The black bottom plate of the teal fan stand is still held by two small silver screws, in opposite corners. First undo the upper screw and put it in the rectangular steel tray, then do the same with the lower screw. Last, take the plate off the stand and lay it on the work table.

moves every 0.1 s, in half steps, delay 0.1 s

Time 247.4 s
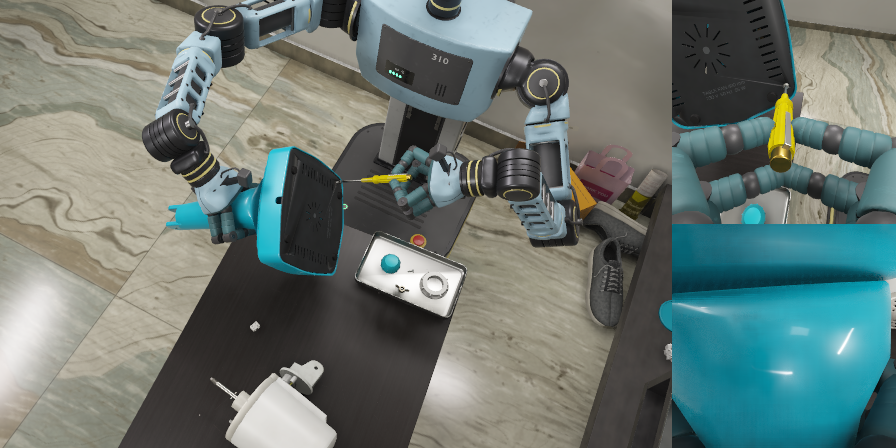C562 R478747378558571461458485411016t519483610i519515608m481509606r481491606e458727474 L536735397414547519525508596006t519510607i519488607m481495608r481505608e623773401

L494492489402556523500i497519482
L494494496440536515500i497519482
Li497519482
Li497519482
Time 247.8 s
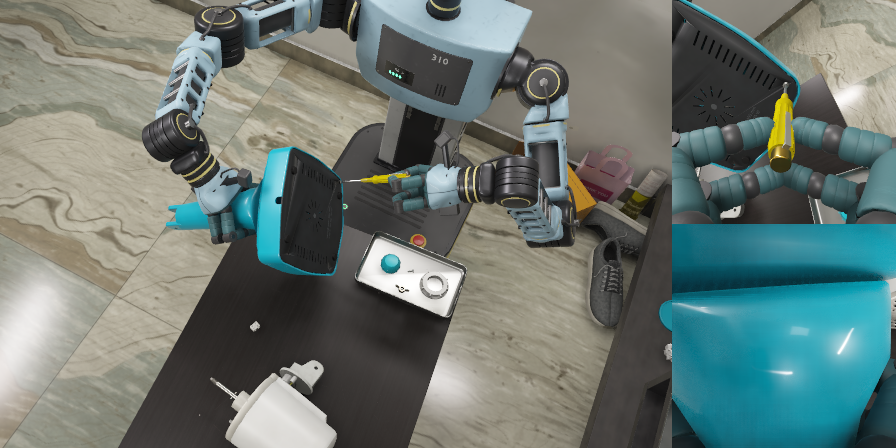C562 R478747378558571461458485411016t519483610i519515608m481509606r481491606e458727474 L534734394414546521548560564006t519510607i519488607m481495608r481505608e620772400

Li497519482
L501498502498500501500i497519482
Li497519482
Rt500507495m500487486 Li497519482
Li497519482
Li497519482
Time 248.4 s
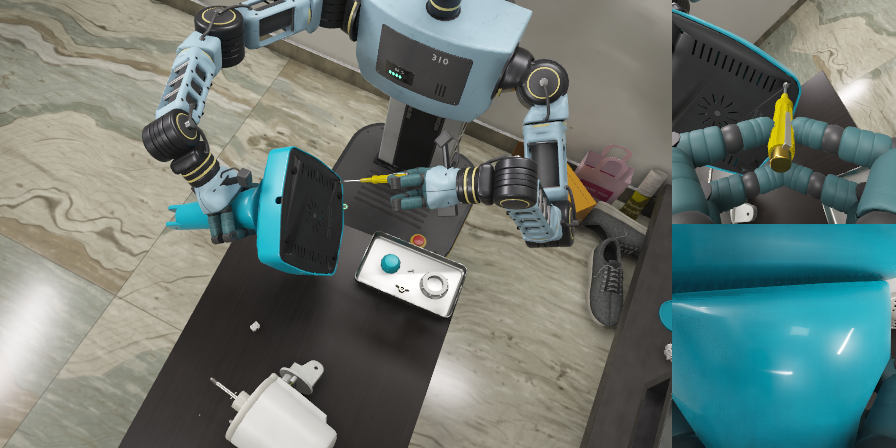C562 R478747378558571461458485411016t519483610i519515608m481509606r481491606e458727473 L534734394414546521549564560006t519510607i519488607m481495608r481505608e620772400

L501500504i497519482
Li497519482
Li497519482
L499500503i497519482
L497502503i497519482
L497502503i497519482
Li497519482
Li497519482
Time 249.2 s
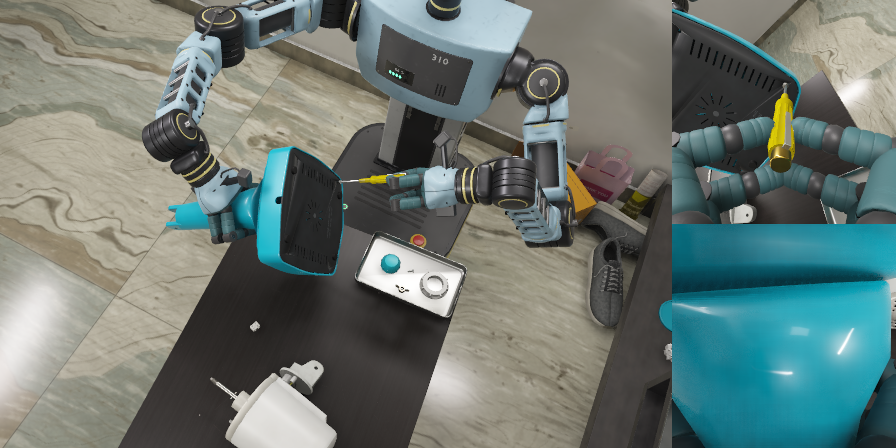C562 R478747378558571461458485410016t519483610i519515608m481509606r481491606e458727473 L533734394414546521549564560006t519510607i519488607m481495608r481505608e620772400

Li497519482
Li497519482
Li497519482
Li497519482
L503502508527484492500i497519482
L507506512567460484500i497519482
L509508518600440477500i497519482
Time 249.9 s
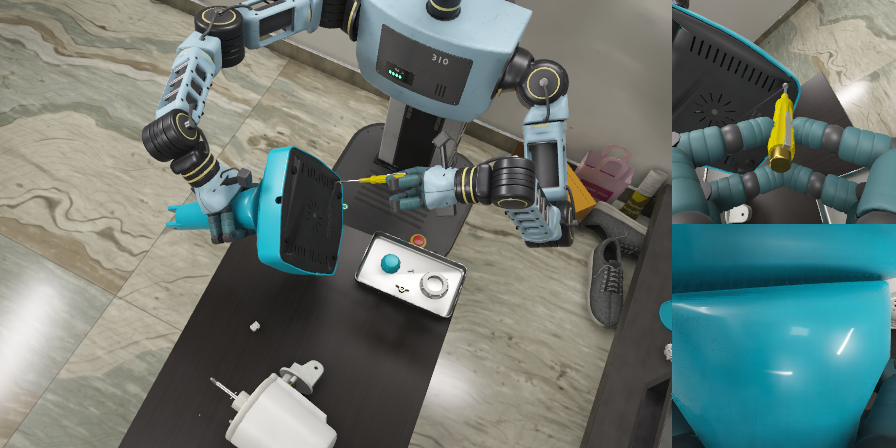C562 R478747378558571461458485410016t519483610i519515608m481509606r481491606e458727473 L533734395414546521547558566006t519510607i519488607m481495608r481505608e620772400

L510506522620430472500i497519482e511510507
L509502524628426471500i497519482e506506504
L507498525630426470500i497519482e503502501
L503494526631424470500i497519482e499496498
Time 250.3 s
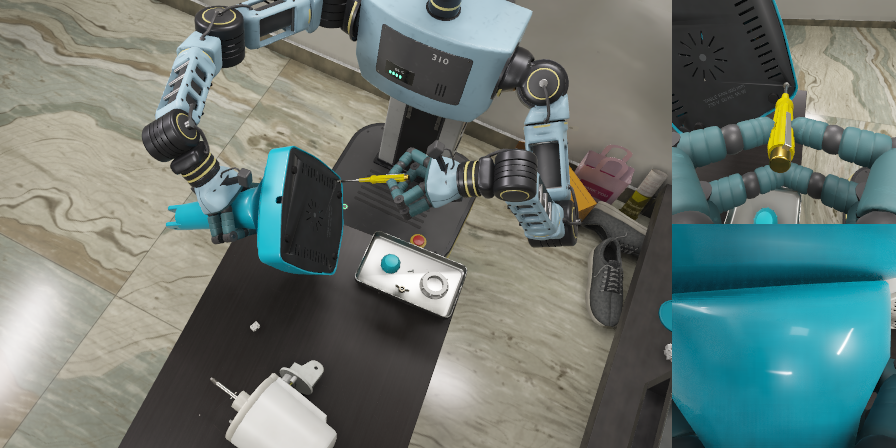C562 R478747378558571461458485410016t519483610i519515608m481509606r481491606e458727473 L535735398414547518515490598006t519510607i519488607m481495608r481505608e622773401

L501490525631424470500i497519482e496490495
L498486524631424470500i497519482e493486492
L497482520631424470500i497519482e488482490
L493480517631424470500i497519482e485480488
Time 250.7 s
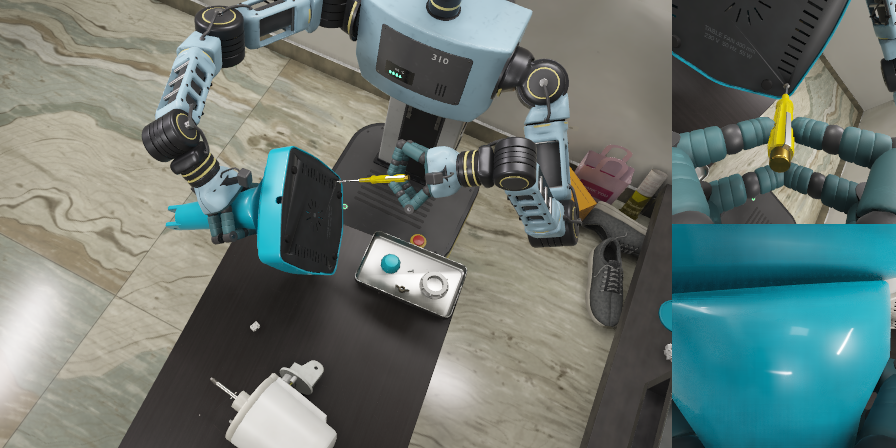C562 R478747378558571461458485410016t519483610i519515608m481509606r481491606e458727473 L535734401414549517477434572006t519510607i519488607m481495608r481505608e622772400

L491478512631424470500i497519482e481478488
L490478508631424470500i497519482e481476488
L490478502631424470500i497519482e479476488
L489478498631424468500i497519482e481480490
